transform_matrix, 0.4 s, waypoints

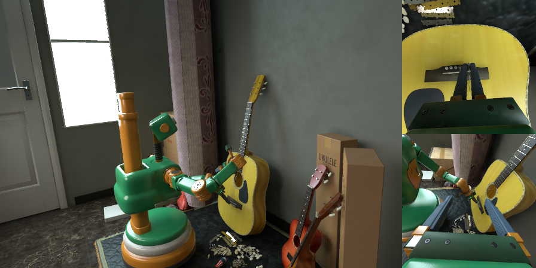R 321 -250 516, 26 86 -44, 96 -27 4, 80. L 474 -31 198, 56 -2 -83, 2 100 -1, 7. Camera -372 -1288 957, 47 86 -19, 87 -49 -7
right matrix: 0.088 0.962 0.259 0.321 0.438 -0.271 0.857 -0.250 0.895 0.038 -0.445 0.516; gripper: 0.080
left matrix: -0.825 0.021 0.564 0.474 0.011 1.000 -0.022 -0.031 -0.564 -0.012 -0.825 0.198; gripper: 0.007

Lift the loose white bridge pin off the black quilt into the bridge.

right matrix: 0.087 0.962 0.260 0.321 0.438 -0.271 0.857 -0.250 0.895 0.039 -0.445 0.516
left matrix: -0.825 0.021 0.565 0.478 0.011 1.000 -0.022 -0.031 -0.565 -0.012 -0.825 0.197; gripper: 0.005
